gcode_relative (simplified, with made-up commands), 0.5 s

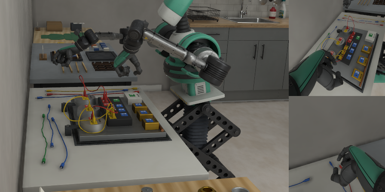R 637 -218 170, 40 37 -84, 75 -66 6, 12, tips 17 28 106, 18 66 108, 7 44 74, -10 40 66, -21 39 60. L 396 369 262, -42 -13 -90, -73 64 25, 12, tips 18 -28 106, 17 -66 108, 7 -43 74, -10 -41 66, -22 -39 60. Base. Camera 766 1971 680, -24 -93 -29, -97 24 4

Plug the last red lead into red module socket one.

T1 G91 G1 X32.5 Y-58.4 Z-100.9 A2.3 B2.6 C-29.8 S11.6
T2 G91 G1 X0.0 Y0.0 Z0.0 A0.0 B0.0 C0.0 S11.7
